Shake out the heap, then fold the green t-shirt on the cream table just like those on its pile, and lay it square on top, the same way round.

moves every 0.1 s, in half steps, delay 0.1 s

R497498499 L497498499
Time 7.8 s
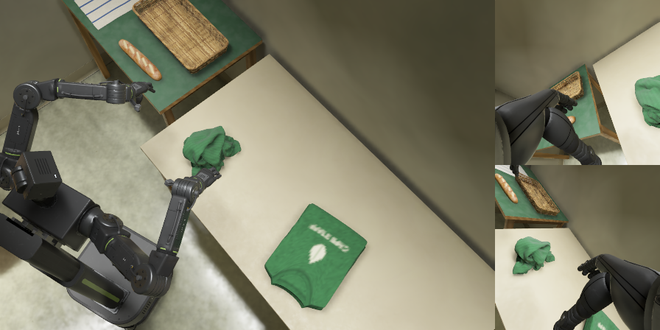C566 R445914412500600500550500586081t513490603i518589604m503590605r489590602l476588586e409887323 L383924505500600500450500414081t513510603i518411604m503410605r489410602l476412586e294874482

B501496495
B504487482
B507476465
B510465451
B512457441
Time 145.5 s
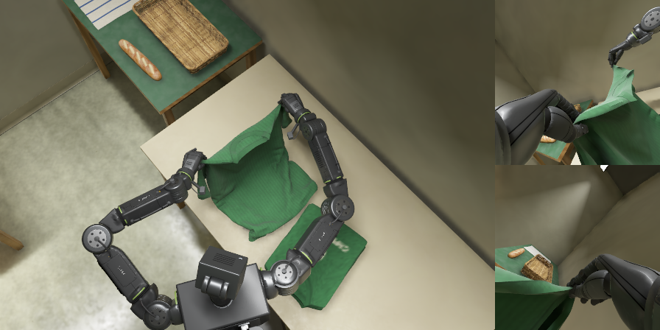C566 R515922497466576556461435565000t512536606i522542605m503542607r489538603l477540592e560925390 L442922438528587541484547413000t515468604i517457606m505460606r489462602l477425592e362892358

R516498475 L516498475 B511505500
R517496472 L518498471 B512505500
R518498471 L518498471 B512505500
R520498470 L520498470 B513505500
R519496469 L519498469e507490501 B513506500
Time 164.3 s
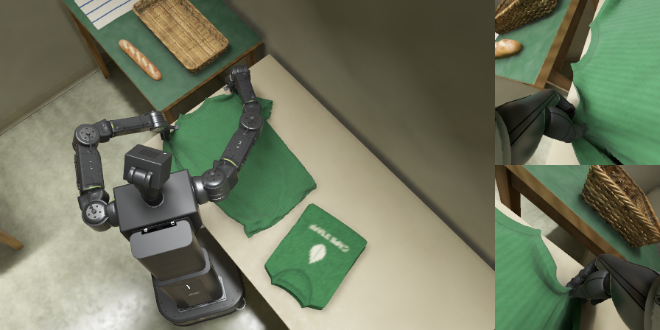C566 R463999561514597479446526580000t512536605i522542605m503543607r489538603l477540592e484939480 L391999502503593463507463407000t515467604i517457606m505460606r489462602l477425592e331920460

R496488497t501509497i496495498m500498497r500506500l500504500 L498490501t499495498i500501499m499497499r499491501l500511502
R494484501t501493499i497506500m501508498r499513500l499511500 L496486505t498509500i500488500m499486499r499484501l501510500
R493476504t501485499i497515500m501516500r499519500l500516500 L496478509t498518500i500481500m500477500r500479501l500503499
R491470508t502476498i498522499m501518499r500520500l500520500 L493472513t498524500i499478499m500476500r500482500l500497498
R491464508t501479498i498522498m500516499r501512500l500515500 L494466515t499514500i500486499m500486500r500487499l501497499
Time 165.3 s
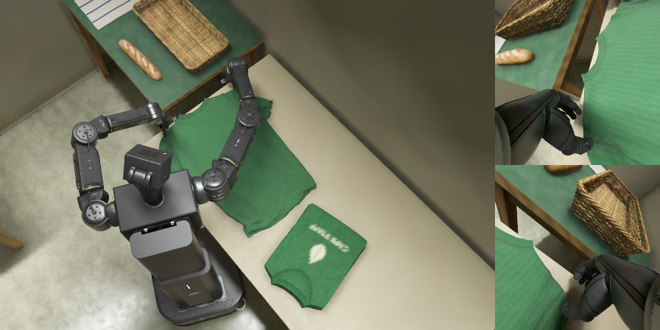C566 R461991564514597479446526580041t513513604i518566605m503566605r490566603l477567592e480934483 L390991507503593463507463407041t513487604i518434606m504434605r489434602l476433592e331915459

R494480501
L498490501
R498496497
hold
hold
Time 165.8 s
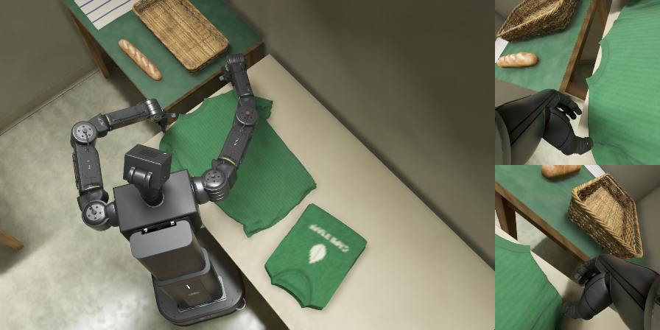C566 R460988565514597479446526580040t513513604i518566605m503566605r490566603l477567592e479933483 L389988508503593463507463407041t513487604i518434606m504434605r489434602l477432592e331914459

R497488486t500497500i500503500m500502500r500502500l500503500 L488490491502500499500t500502500i500497500m500497500r501498500l500497500
R494478473503502501500t500491500i500508500m500508500r500508500l501506500 L476480481504500500500t500508500i500492500m500492500r501492500l501494500
R493470463505504502500t500486500i500513500m500513500r500513500l500513497 L463470475509500500500t500513500i500487500m500487500r500487500l500488498
R491466455506504503500t500488500i500512500m500512500r500512500e564488471 L458466471510500501500t500512500i500488500m500488500r500488500l500490497
R489462451505504504500i500507500 L453462469510500501500t500508500m500493500
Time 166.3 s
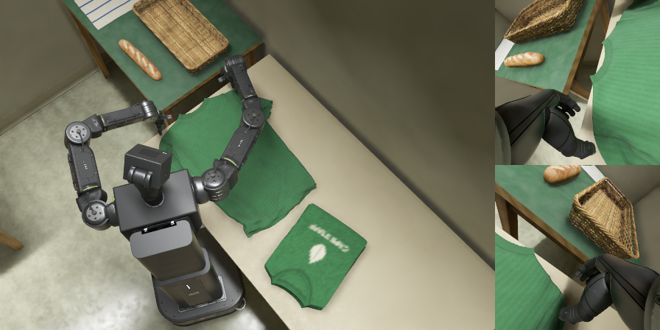C566 R459984560514597481447523582064t513501605i518578606m503578605r490578603l477579590e489932479 L384984505503594467507467406064t513498605i518422606m504422605r489422602l476420590e324910457

R488458450505504504500l500503499 L450460468507500501500
R489456447505504504500 L445458467507500501500
R488452442505504504500 L441454464507500501500e444464461
R487450441505504504500 L439452461507500501500
R486448439505504504500 L436450460507500501500
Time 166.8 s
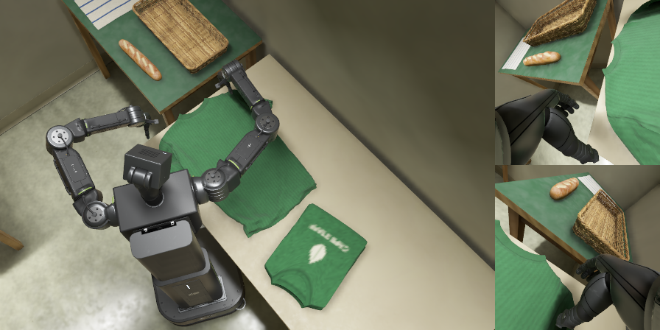C566 R456975549510598485449518584070t513498604i518581606m503580605r490581603l477582589e502929472 L372975498502596474507474404070t513502605i518419606m503420605r490419602l477421590e311902448

R487446436505504504500 L435448458507500501500
R486444434505504504500 L433448457508500502500
R485444433 L430446457508500502500
R485444433504504503500 L429446455508500502500e440476426
R485444433504504503500 L429444455507500501500e444480421
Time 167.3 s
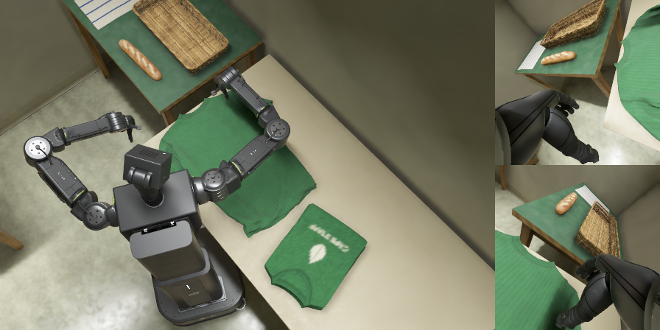C566 R453963535508599489451513586070t513498604i518581606m503580605r490581603l477582589e511925464 L357963490502598481507481402070t513502605i518419606m503420605r490419602l477421590e297896434

R486442434505504504500 L430444457507500501500e444486417
R486442434 L430446457507500501500e449494416
R484444435505504504500 L430446457507500501500
R484446435 L431448458508500502500
R487448436504504503500 L434448459508500502500
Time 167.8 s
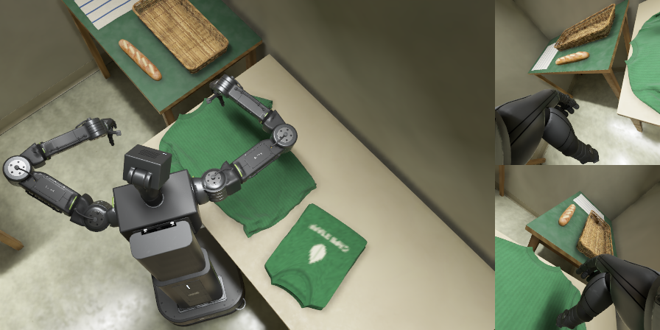C566 R450951521505600493454509588070t513498604i518581606m503580605r490581603l477582589e516921457 L342951481502599487507487401070t513502605i518419606m503420605r490419602l477421590e285895414

R486448439504504503500 L436450460506500503500
R488450442505504504500 L439452461505500502500
R488452445505504504500 L441454464507500501500
R490456449505504504500 L445458467507498501500
R491460450 L450462468508500502500
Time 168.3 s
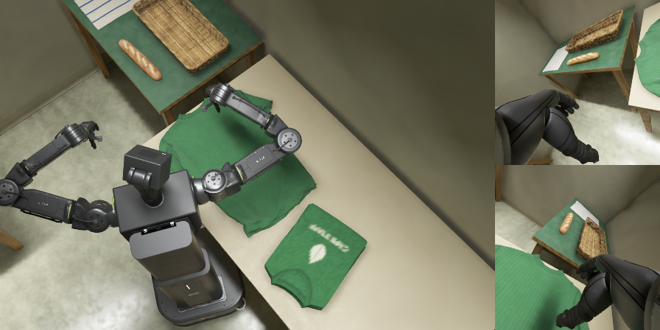C566 R447941509502600497456504590070t513498604i518581606m503580605r490581603l477582589e519919453 L329941473501600494508494401070t513502605i518419606m503420605r490419602l477421590e278900397

R491464455504502503500 L453464469508500502500
R492466461504504503500e506478485 L459468472508500502500
R492472465504504503500e507472484 L464472477507500501500
R496480477504502503500 L478482485
L489490492503500501500
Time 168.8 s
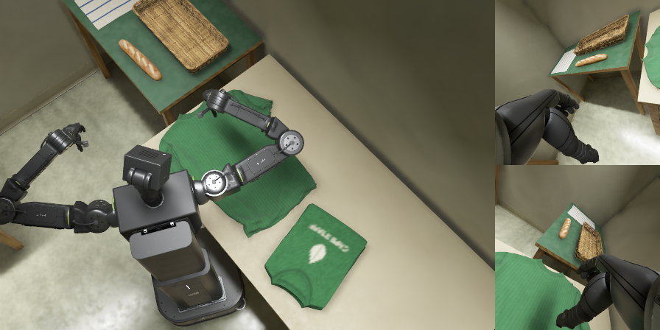C566 R445934501500600500458500591070t513498604i518581606m503580605r490581603l477582589e520914450 L320934468501600500508500400070t513502605i518419606m503420605r490419602l477421590e276906386

hold
hold
hold
hold
hold
R501498497
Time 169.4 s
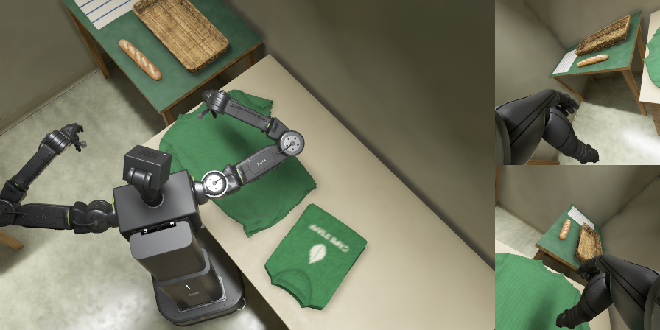C566 R445934500500600500458500591070t513498604i518581606m503580605r490581603l477582589e521914449 L320934468500600500508500400070t513502605i518419606m503420605r490419602l477421590e276906385

R503498498
hold
hold
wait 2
B499501496
B498503488
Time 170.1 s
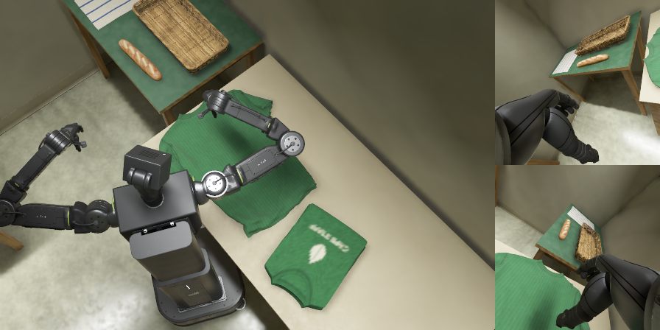C566 R446934500500600500458500591070t513498604i518581606m503580605r490581603l477582589e521914448 L320934468500600500508500400070t513502605i518419606m503420605r490419602l477421590e276906386

B497506478
B496509470
B494511462
B493513455
B492515447
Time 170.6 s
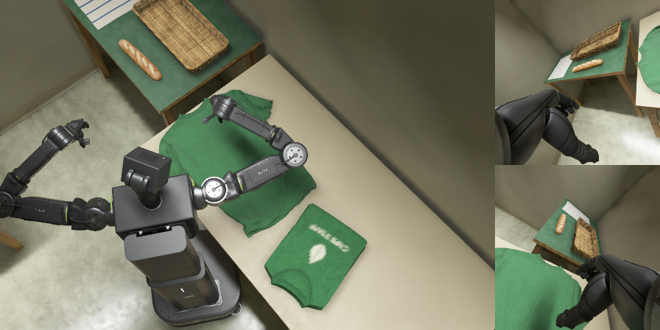C566 R455934492500600500468500595070t513498604i518581606m503580605r490581603l477582589e524914430 L326934474500600500497500400070t513502605i518419606m503420605r490419602l477421590e273906398

B491518441
B491519435
B491520430
B490522426
B489523423
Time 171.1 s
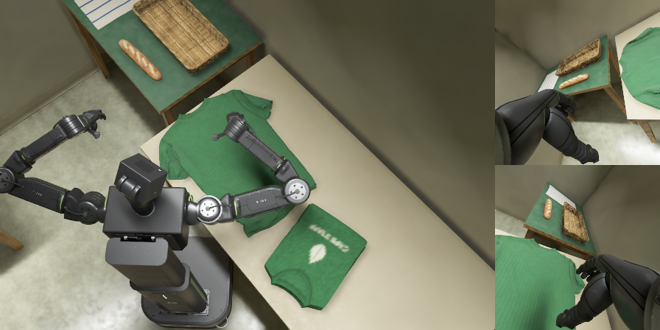C566 R471934471500600500492500600070t513498604i518581606m503580605r490581603l477582589e523914392 L341934484500600500473500404070t513502605i518419606m503420605r490419602l477421590e272906425

B489523420
B489523419
B488524419
L499500498 B488524420
B489523421
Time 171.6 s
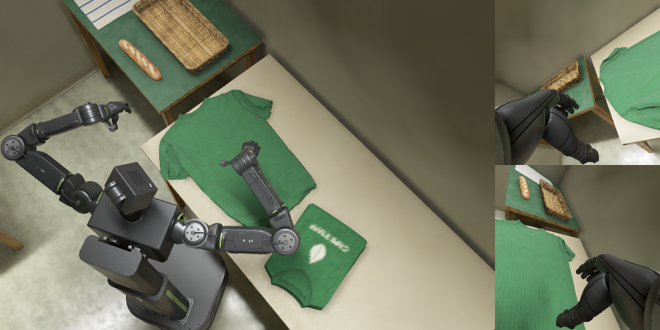C566 R483934439500600500523500597070t513498604i518581606m503580605r490581603l477582589e509914348 L364934490500600500445500416070t513502605i518419606m503420605r490419602l477421590e280906455

B490522423
B490522427
B490520432
B491518437
B492517442
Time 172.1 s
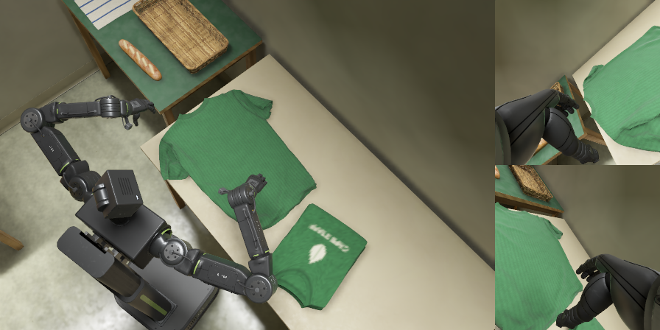C566 R485934408500600500549500587070t513498604i518581606m503580605r490581603l477582589e486914314 L385934491500600500424500435070t513502605i518419606m503420605r490419602l477421590e294906479

B493515449
B494512457
B495510465
R499500498 B496508473
B497505481
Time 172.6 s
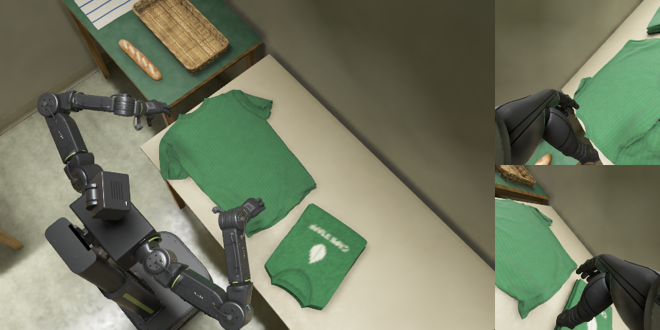C566 R483934389500600500563500578070t513498604i518581606m503580605r490581603l477582589e469914299 L397934488500600500414500449070t513502605i518419606m503420605r490419602l477421590e305906491

B498503490
hold
hold
hold
hold
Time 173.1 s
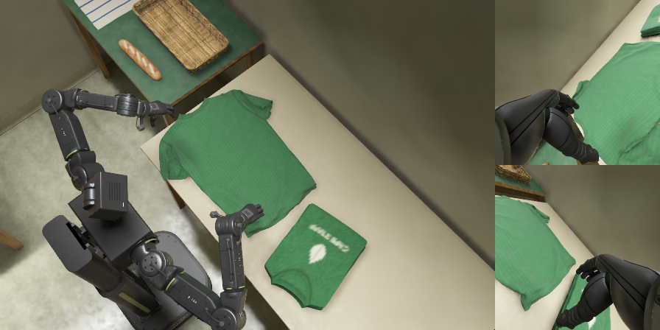C566 R482934387500600500565500576070t513498604i518581606m503580605r490581603l477582589e467914297 L399934487500600500413500451070t513502605i518419606m503420605r490419602l477421590e306906492

hold
R497506499500502500500t500503500i500498500m500497500r500499500l500498501 L497508499500504500500t500498500i500501500m500503500r500503500l500504501
R498516501500504500500t500509500i500492500m500492500r500493500l500493503 L499520498500508500500t500492500i500507500m500508500r500508500l500509501
R497530504500504500500t500512500i500489500m500488500r500490500l500489503 L498538497500510500500t500488500i500510500m500512500r500512500l500511501
R497544504500506500500t500512500i500489500m500488500r500490499l500489502 L500552496500510500500t500489500i500510500m500512500r500512500l499505500
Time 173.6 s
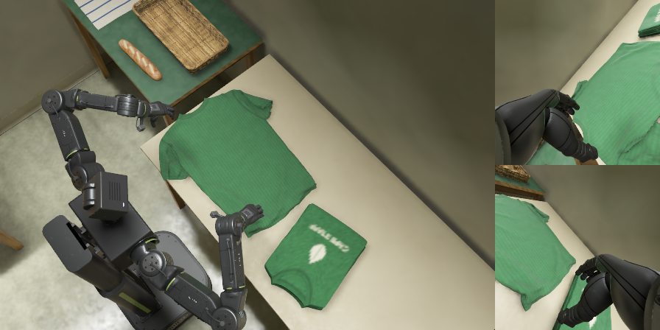C566 R482937387500600500566500575055t513506605i518573606m503573605r490575603l477575592e467915297 L399937487500600500411500454056t513495605i518426606m504427605r490427602l478431592e305907492

R497558506500506500500t500511500i500489500m500489500r500489499l500489500 L499570494500512500500t500490500i500510500m500505500r500505500l499503500
R497568506500506500500t500503500i500499500m500499500r500493500l500495499 L499582494500512500500t500497500i500503500m500505500r500505500
R495578507500504500500t500509499i500496499m500498499r500494500l500497500 L499590494500512500500t500497500i500504500
R495582507500506500500t500501500i500497500m500498500l500499500 L499594494500510500500t500499500m500501500
R496584509t500502500m500498500 L499596494499510498500t500493499i499506499m500502499
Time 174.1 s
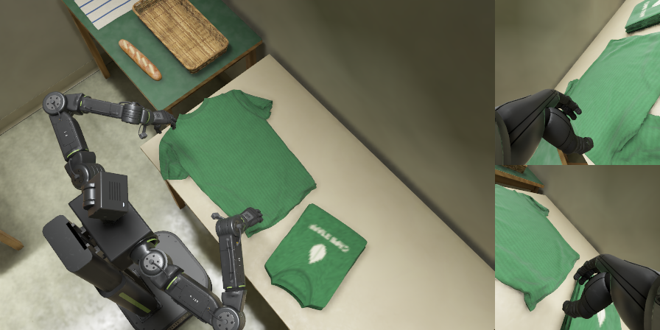C566 R481952389500600500569500572034t513518604i518564605m503564605r490563602l477565592e467918297 L399955486499600500408499462039t513487605i518435606m504435605r490435602l476434592e304913492

R496582509502506499500t500508498i500493499m500496499 L500592491499510498500t500499500i500502500m500501500
R495576507502506499500t500499500i500499500m500499500 L500584491500512500500t500499500
R496570505t500498500 L497576490502512499500i500499500
R496566505500504500500 L496566489502510499500
R496564505500504500500 L491558484500508500500
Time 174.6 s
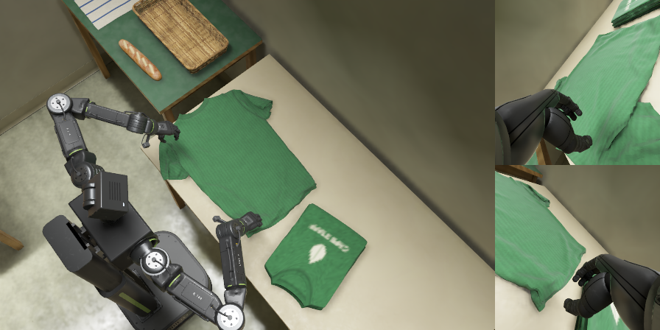C566 R481969391500600500572500569032t513517604i518561605m503562605r490563602l477564592e468922298 L399974485500600500405500470035t513485605i518437605m504436605r490435602l476434592e304918493

R496564505500504500500 L487554477500508500500
R496564505500504500500 L484554472499508498500
R496564505500504500500e511514519 L480552468499508498500
R493562504500504500500 L476552465500506500500
R494560506502504499500 L473548465500506500500
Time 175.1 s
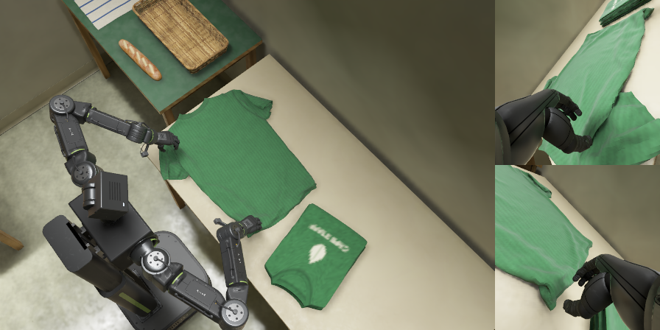C566 R480984392500600500574500567033t513517604i518562605m503562605r490563602l477564592e470926302 L396986479500600500403500476036t513485605i518437605m504436605r490435602l476434592e303921492

R495556503 L473544465500508500500
R497550502500504500500 L477538467500508500500
R497542502500504500500 L479532471500508500500
R497530502500504500500 L482524476500508500500
R497520502500504500500 L488514484500506500500
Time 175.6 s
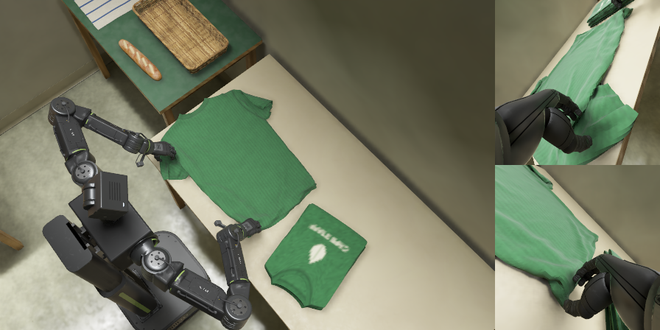C566 R480994393500600500576500565033t513517604i518562605m503562605r490563602l477564592e471930305 L391995472500600500402500481036t513485605i518437605m504436605r490435602l476434592e302923492

R497510499 L492506491500504500500
hold
hold
L499500498
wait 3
R500500500
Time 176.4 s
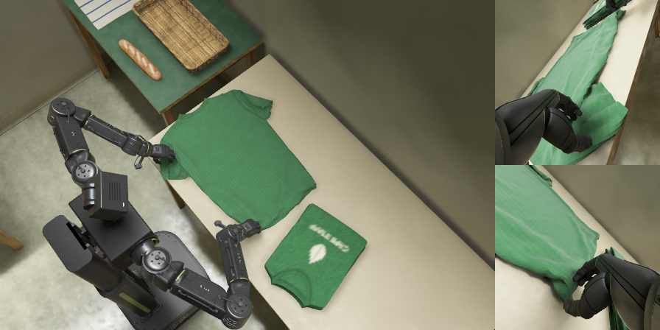C566 R479996393500600500577500564033t513517604i518562605m503562605r490563602l477564592e472931305 L390996471500600500401500483036t513485605i518437605m504436605r490435602l476434592e302924491

L501500497
hold
hold
hold
R499506498t500498500i500502500m500501500r500501500l500502500 L497506499t500502500i500498500m500498500r500498500l500498500
R500512500 L497512499
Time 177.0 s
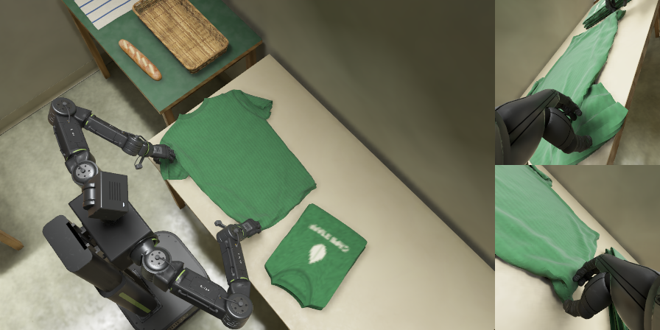C566 R480996393500600500577500564033t513516604i518562605m503563605r490563602l477564592e472931306 L391996471500600500401500483036t513485605i518436605m504436605r490435602l476433592e302924492

R498520501 L497520499t500502500
R497524502r500501500 L497524499
R497526502 L496526497
R497526504 L496526497
R499524503 L496524497
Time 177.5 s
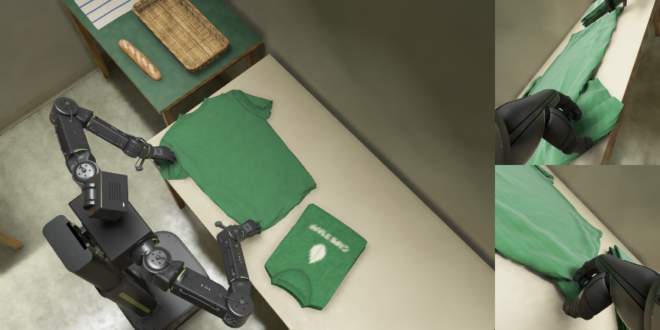C566 R479999394500600500577500564036t513515604i518564605m503563605r490564602l477566592e472933307 L390999471500600500401500483039t513487605i518435605m504434605r490434602l476432592e304925493

R498520501 L497520499e504514500
R498512501 L499512498
hold
R497508499500500500500
R499508498m500501500
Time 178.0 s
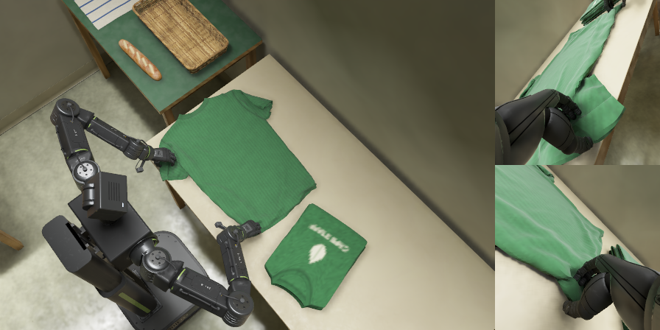C566 R479999394500600501577499564035t513515604i517563605m503563605r490564602l477566592e473934308 L390999471501600500401501483039t513487605i517435605m503435605r490434602l476432592e305927493

hold
Rt500502500i501498500m500498500r500498500l500498500 Lt500497500i500502500m500502500r500503500l501501500
R500506500t500505500i500496500m500496500r500495500l500495500 L500502500t500495500i500505500m500504500r500505500l501503500
R500504500m500496500 Lt500495500r500505500
R500502500m500495500r500495500l500495500 L503502501t500495500i500505500m500504500r500505500l500503500
R500502500t500503500i500496500m500496500r500495500l500495500 Lt500496500i500505500m500504500r500505500l500503500
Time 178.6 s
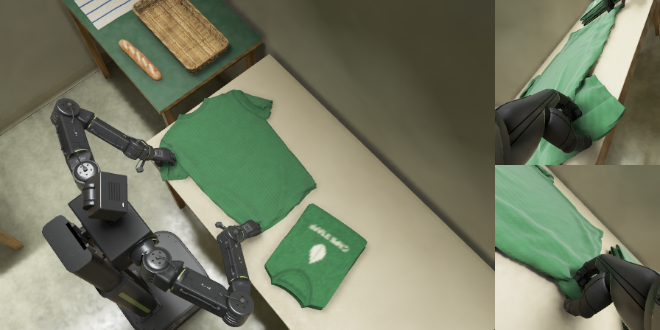C566 R480999395501600501577499564029t513519604i517560605m503560605r490560602l477561592e473934308 L390999471501600500401501483032t513483605i517438605m504438605r490438602l477435592e305927493

R500504500t500503500m500495500l500495500 L503502501t500496500i500505500m500504500r500505500
R501504502t500503500i500497500m500495500r500496500l500495500 Lt500496500i500505500m500504501r500505500l500503500
R501504502t500504500i500497500m500495500r500496500l500495500 L502502499t500495500i500505500m500504501r500505500l500503500
Rm500495500r500496500l500494500 L502502499t500495500i500505500m500504500r500505500l500503500
R500504500t500504500i500497501m500495500r500495500l500494500 L503502501t500495500i500505500m500505500r500505500l500504500
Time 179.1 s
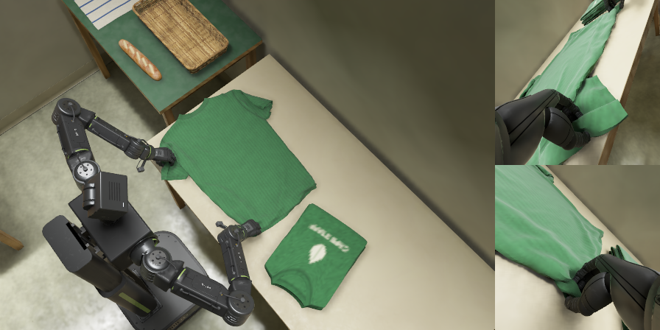C566 R480999395501600501577499564020t513522604i517556605m503554605r490553602l476553592e473934309 L391999471500600500401500483020t513477605i517445605m504445605r490446602l477439592e306927493

R502504499t500504500m500495500r500495500l501494500 L503502501t500495500i500505500m500505500r500505500l500504500
R503504501t500504500i501497501m500494500r500495500l501494500 Lt500495500i500505500m500505500r500506500l500505500
Rt500505500i501495500m500494500r500495500l500494500 L502502499t500494500i500505500m500505500r500506500l500506500
R501504502t499505500i500495500m500494499r500495500l500494500 L502502499t500494500i500506500m500505500r500506500l500506500
Rt499506500i500495500m500493499r500495500l500495500 L503502501t500493499i500506500m500505500r500506500l500506500
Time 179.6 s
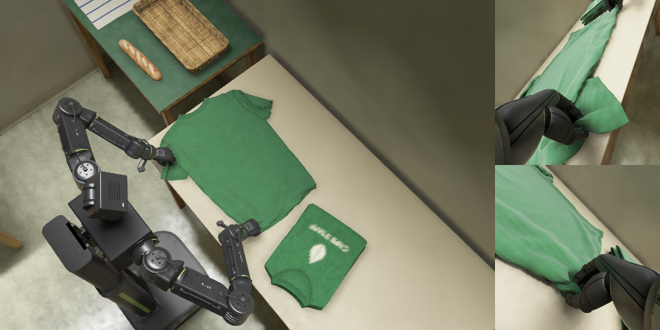C566 R481999396501600501577499564010t513526605i518551605m503547606r490545602l477544592e473934309 L392999471500600500401500483007t512471605i517452606m504452605r490454603l477447592e307927493

Rt499506500i500495500m500493499r500495500 L502502499t500492499i500507499m500505500r500506499l500506499
Rt500507500i500495500r500495500 Lt500492499i500507498m500505500r500505499l500506499
R499506498t500506499i500494500m501494499 Lt500496499i500507498m500506500l500506500
Rt500508498i500497499m501497499 Li500502499m500506499l500505500
Rt501517495i500492497m501494497 Lt501489497i500504499m500502499l500505500
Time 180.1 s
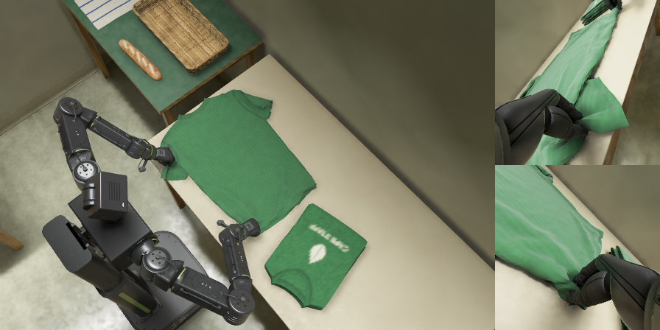C566 R481999396500600501577499564003t513528606i518546606m503542607r489539602l477540592e473934309 L393999471500600500401500483001t512471606i518456606m503457606r489461602l476456592e307927494

Rt502524491i499490495m501492496 Lt501481495i499507498m500503498
Rt502525490i499488495 Lt502475491i499511496m500504497
Rm500492496 Lt502474490i499512495m501506497
hold
Lt502474491i497512495m501507497
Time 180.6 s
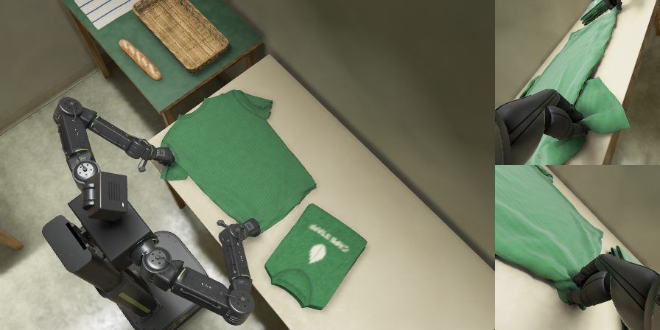C566 R481999396500600501577499564001t513530606i518546606m503542606r489539603l477540592e473934310 L393999471500600500401500483000t513469606i520457606m503457606r489461602l476460592e307927494

hold
hold
Lt503475490
Li500514494
hold
hold
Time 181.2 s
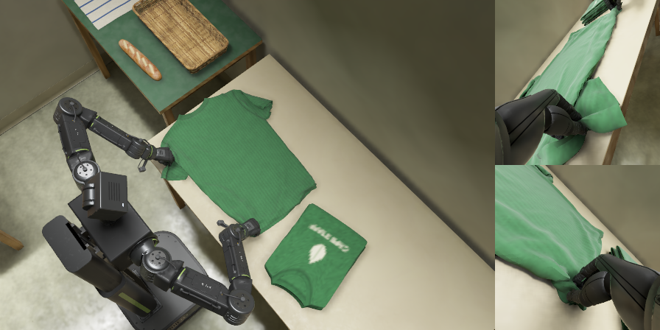C566 R481999396500600501577499564001t513530606i518545606m502542606r489539603l477540592e473934310 L393999471500600500401500483000t511467606i514455606m503456606r489462602l476460592e307927494

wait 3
R498502497 L500498500500498500500
R498498497 L500492500500496500500
R499492498 L501482502500494500500
R501486497 L501470502500492500500
R501478497 L504460503500492500500
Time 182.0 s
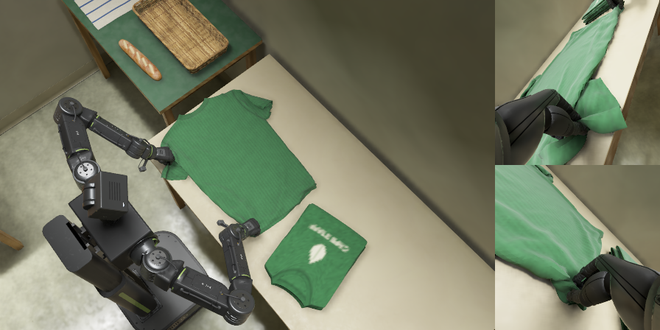C566 R481999396500600500577500564001t513530606i518546606m502542606r489539603l477540592e473934309 L393999471500600500402500481000t511467606i514455606m503456606r490462602l476460592e306926493

R501474497 L504456503500494500500
R501472497 L505456502500494500500
R502474499 L506454503500492500500
R503472501 L508454507500490500500
R504472503e503486501 L512452509500488500500
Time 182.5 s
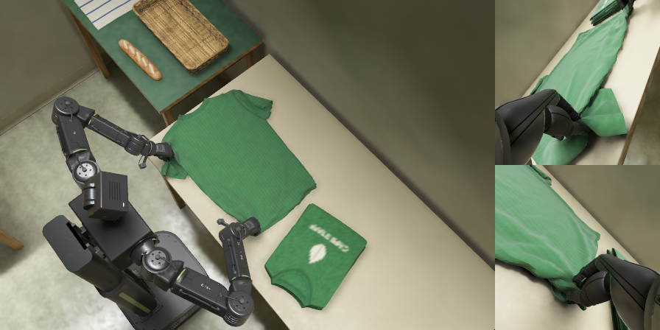C566 R482997396500600500577500564001t513531606i518546606m502542606r489539603l477540592e473932308 L394992472500600500403500475000t511467606i514455606m503456606r490462602l476460592e305924493

R506470503e504482503 L518450513500486500500
R512468505 L523448517502486499500
R513466507 L525446520502486499500
R513468507 L528448521500486500500
R512470505 L527450519500486500500
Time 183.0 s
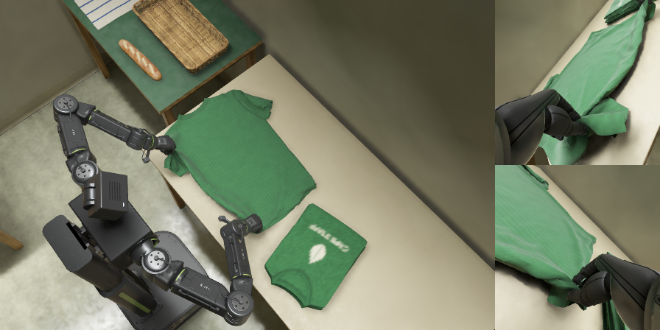C566 R484990397500600500577500564001t513531606i518546606m502542606r489539603l477540592e473928308 L399981476500600500406500465000t511467606i514455606m503456606r489462602l476460592e308921494

R512474505 L524456519500484500500
R509478504 L517466514502484499500
R505486504 L512476509502486499500
L506488503
R500496500 L503494501500496500500
